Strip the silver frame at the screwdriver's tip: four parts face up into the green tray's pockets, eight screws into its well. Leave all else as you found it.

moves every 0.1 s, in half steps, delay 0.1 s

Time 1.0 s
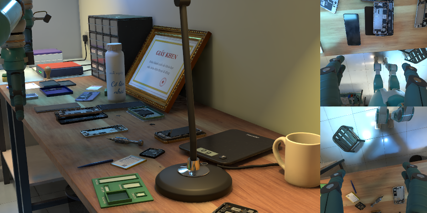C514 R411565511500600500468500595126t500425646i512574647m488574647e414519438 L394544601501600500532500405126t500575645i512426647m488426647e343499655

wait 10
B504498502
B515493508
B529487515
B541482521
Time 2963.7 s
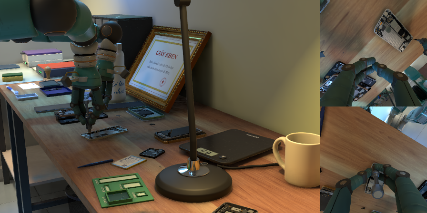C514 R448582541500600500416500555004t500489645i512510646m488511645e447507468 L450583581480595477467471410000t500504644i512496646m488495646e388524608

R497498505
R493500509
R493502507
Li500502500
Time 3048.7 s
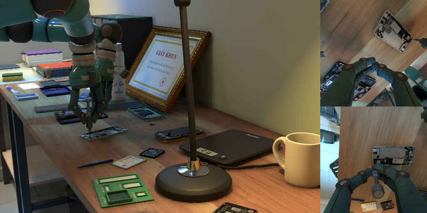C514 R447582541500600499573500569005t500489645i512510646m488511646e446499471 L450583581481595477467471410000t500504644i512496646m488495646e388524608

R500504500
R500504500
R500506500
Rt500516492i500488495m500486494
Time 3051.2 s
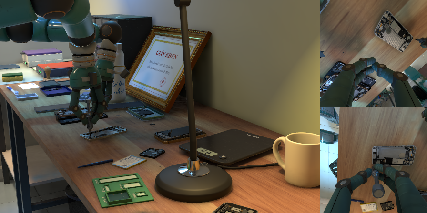C514 R447583541500600499573500569004t500489645i512510646m488511646e446499471 L450583581481595477467471410000t500504644i512496646m488495646e388524608

hold
hold
R500500500
R500496500
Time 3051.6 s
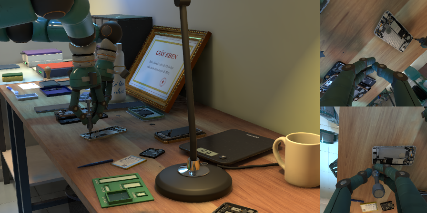C514 R447583541500600499573500569004t500489645i512510646m488511646e446499471 L450583581481595477467471410000t500504644i512496646m488495646e388524608

R500494500
R498496500t500515493i500489495m500486494
R498500500t500513494i500490496m500487495
R500504500
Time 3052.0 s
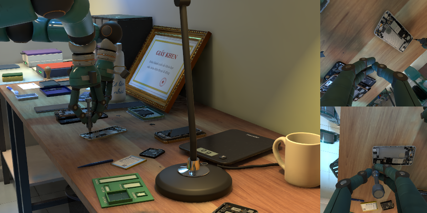C514 R447582541500600499573500569004t500489645i512510646m488511646e446499471 L450583581481595477467471410000t500504644i512496646m488495646e388524608

Rm500487494
R500504500
R500504500
hold
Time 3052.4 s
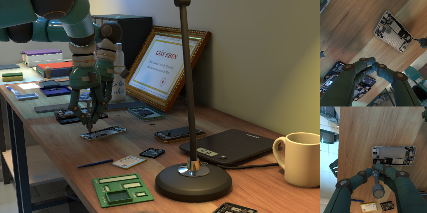C514 R447583541500600499573500569004t500489645i512510646m488511646e446499471 L450583581481595477467471410000t500504644i512496646m488495646e388524608

R500504498t500516492i500488495m500485494
Rt500518491i500487494m500484493
Rt500520489i500485493m500482491
hold
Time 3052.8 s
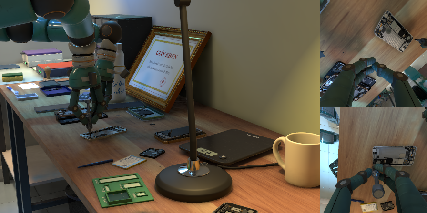C514 R447583541500600500573500569004t500489645i512510646m488511646e446499471 L450583581481595477467471410000t500504644i512496646m488495646e388524608

R500504500
R500504500500496500500m500482492
R500504498500470500500
R500504498500442500500
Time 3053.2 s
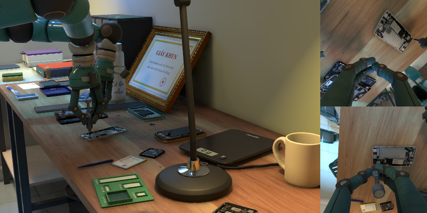C514 R447583541500600500567500575004t500490644i512510646m488511645e446499471 L450583581481595477467471410000t500504644i512496646m488495646e388524608

R500504498500418502500e501506496
R500504498498402502500
R500504498498396500500
R500504498500394500500e501506496
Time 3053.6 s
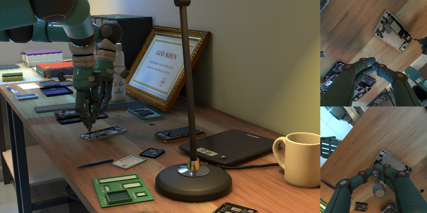C514 R447583541500600500506500600004t500490644i512510646m488511646e446501470 L450583581481595477467471410000t500504644i512496646m488495646e388524608

R499504496500396500500
R499504496500396500500e501506496
R501504496498394500500
R502504498498400500500e500504502
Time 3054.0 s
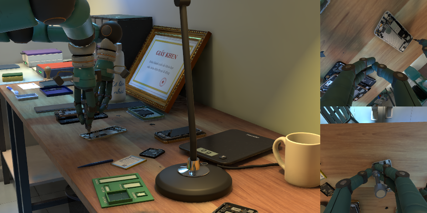C514 R447583541500600500443500582004t500490644i512510646m488511646e447501469 L450583581481595477467471410000t500504644i512496646m488495646e388525609

R500504498500436500500
hold
hold
R500504500
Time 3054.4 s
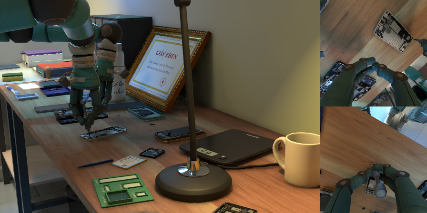C514 R447583540500600500417500556004t500490644i512510646m488511646e447502469 L450583581480595477467471410000t500504644i512496646m488495646e388524608

hold
hold
R500500500
R500496500
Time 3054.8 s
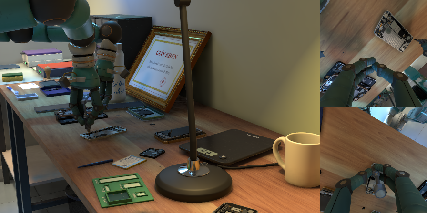C514 R447583540500600500417500556004t500490644i512510646m488511646e447502469 L450583581481595477467471410000t500504644i512496646m488495646e388524609

R500496500
Rt500514494i500489496m500486494
R496498503t500513494i500490496
R495500505
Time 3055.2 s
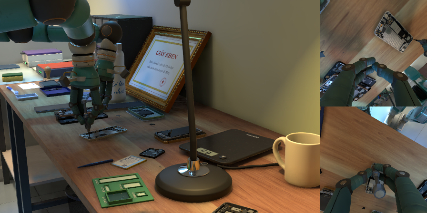C514 R447582541500600500417500556004t500489645i512510646m488511646e447502469 L450583581481595477467471410000t500504644i512496646m488495646e388524609

Rm500487494
R498502500
R500504500
R500506500
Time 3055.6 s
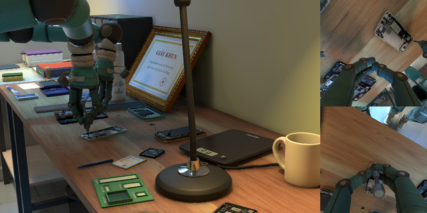C514 R446582541500600500417500556004t500489645i512510646m488511646e447502470 L450583581481595477467471410000t500504644i512496646m488495646e388524609

hold
R500504500
hold
Rt500515493i500489495m500486494
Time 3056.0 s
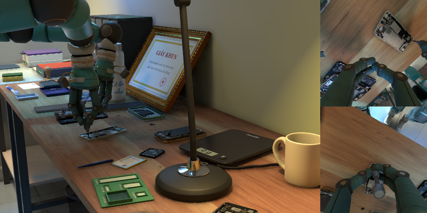C514 R446583541500600500417500556004t500489645i512510646m488511646e447502470 L450583581481595477467471410000t500504644i512496646m488495646e388524609

Rt500517492i500487494m500484493
Rt500519490i500485493m500482491
Rt500520490
R500500498
R500498498
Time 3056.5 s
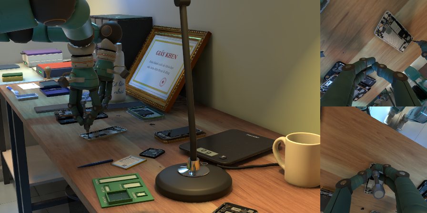C514 R446583541500600500417500556004t500489645i512510646m488511645e447502470 L450583581481595477467471410000t500504644i512496646m488495646e388524609

R500498500
Rt500514493i500489495m500486494
R502498498t500513494i500490496m500487494
hold
R502502498
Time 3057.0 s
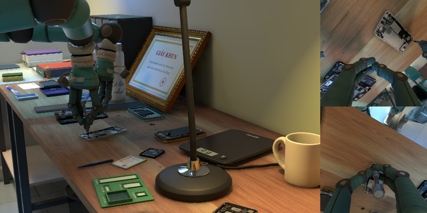C514 R446583541500600500417500556004t500489645i512510646m488511645e447502469 L450583581481595477467471410000t500504644i512496646m488495646e388524609

hold
R502504500
R500504500
R500506498
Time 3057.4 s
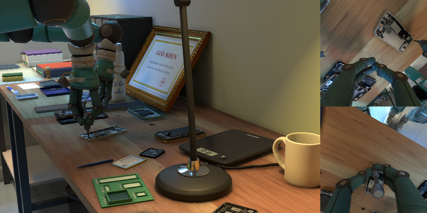C514 R447583541500600500417500556004t500489645i512510646m488511645e447502469 L450583581481595477467471410000t500504644i512496646m488495646e388524609

Rt500516492i500488495m500485493
R500506500t500518491i500487494m500484493
R500506500t500520490i500485493m500482492
hold
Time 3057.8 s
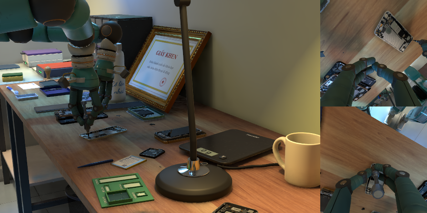C514 R446583541500600500417500556004t500489645i512510646m488511645e447502469 L450583581481595477467471410000t500504644i512496646m488495646e388524609

hold
R500502498
R500498498
hold
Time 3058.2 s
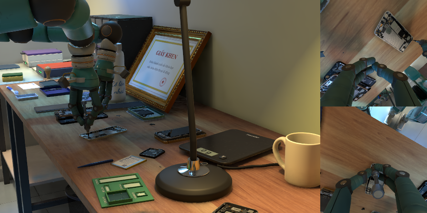C514 R446583540500600500417500556004t500489645i512509646m488511645e447502469 L450583581480595477467471410000t500504644i512496646m488495646e388524609

R500498500t500515493i500490496m500486494
R502498500t500514494i500491496m500487494
hold
R502502500
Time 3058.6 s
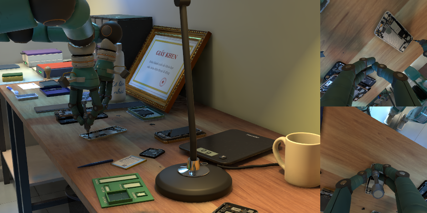C514 R447583540500600500417500556005t500489645i512510646m488511645e447502469 L450583581481595477467471410000t500504644i512496646m488495646e388524609

hold
R500504500
R500506500
hold
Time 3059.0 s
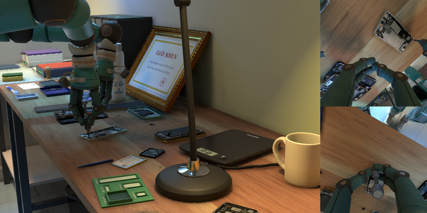C514 R447583540500600500417500556004t500489645i512510646m488511645e447502469 L450583581481595477467471410000t500504644i512496646m488495646e388524609

R500506498t500516492i500489495m500486494
R500508498t500519491i500487495m500484493
Rt500521489i500485494m500482492
hold
hold
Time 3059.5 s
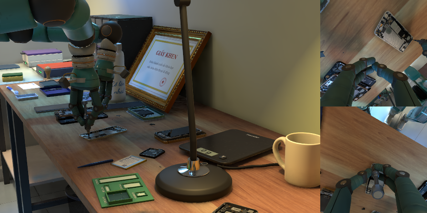C514 R447583540500600500417500556004t500489645i512509646m488511645e447502469 L450583581481595477467471410000t500504644i512496646m488495646e388524609

R500502498
R500496498
hold
R502498500t500515493i500490495m500486494
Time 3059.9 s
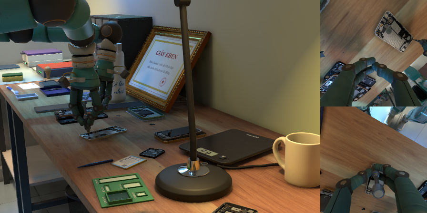C514 R447583540500600500417500556004t500489645i512509646m488511646e447502469 L450583581480595477467471410000t500504644i512496646m488495646e388524608

R502500500t500514494i500491496m500487495
R502502500
R500504500m500487494
R500506500
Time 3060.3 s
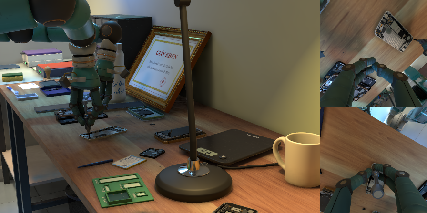C514 R447583540500600500417500556004t500489645i512510646m488511646e447502469 L450583581481595477467471410000t500504644i512496646m488495646e388524609

hold
R500506500t500516492i500489495m500485494
Rt500518490i500487494m500484492
Rt500521489i500485494m500482492
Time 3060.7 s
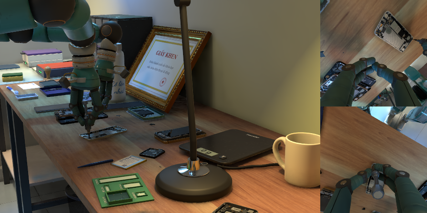C514 R447583540500600500417500556004t500489645i512510646m488511646e447503469 L450583581481595477467471410000t500504644i512496646m488495646e388524609

R500506498t500520489
hold
Ri500486493
R500506500498496500500
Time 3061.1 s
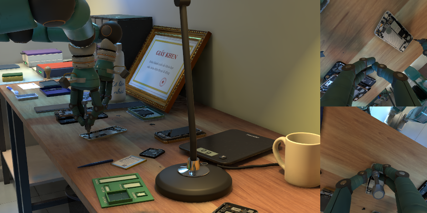C514 R447583540500600500417500556004t500490645i512509646m488511645e447503469 L450583581481595477467471410000t500504644i512496646m488495646e388524609

R500506500498482500500
R502506500500464500500
R502506500500450500500e500500500
R502506502498440500500
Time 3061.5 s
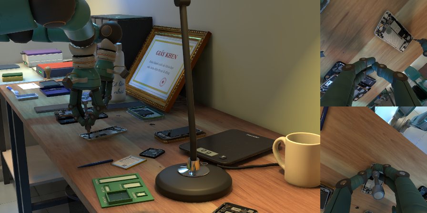C514 R447583540500600500406500535004t500490645i512509646m488511645e447503469 L450583581481595477467471410000t500504644i512496646m488495646e388524609

R503506504498436500500
R503506504500436500500
R502506502500436500500e500502502
R502504502498436500500
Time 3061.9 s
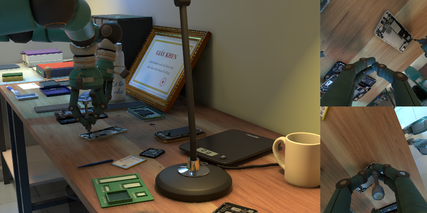C514 R448583541500600500400500495004t500490644i512509646m488511645e447504469 L450583581481595477467471410000t500504644i512496646m488495646e388524608

R501506504498436500500
R501506504500436500500
R500506502500436500500
R500506502500436500500e500502502
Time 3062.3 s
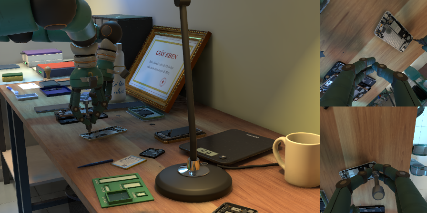C514 R448583542500600500413500451004t500490644i512509646m488511646e447504470 L450583581481595477467471410000t500504644i512496646m488495646e388524608

R501506504500436500500
R499506504498436500500
R499506504498436500500
R498506502500440500500
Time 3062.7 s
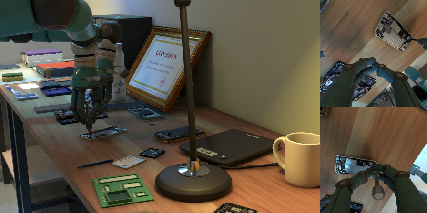C514 R448583543500600500444500417004t500490644i512509646m488511646e447505471 L450583581481595477467471410000t500504644i512496646m488495646e388524609

R498506500500460500500e500500500
hold
R500506500
hold
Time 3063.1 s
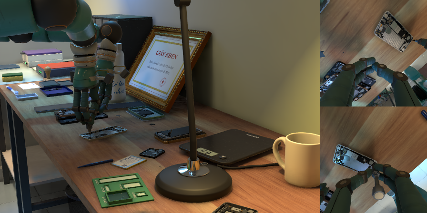C514 R448583543500600500465500406004t500490644i512509646m488511646e447505471 L450583581481595477467471410000t500504644i512496646m488495646e388524609

hold
R500504500
hold
R500502500
R500500500
R500496500
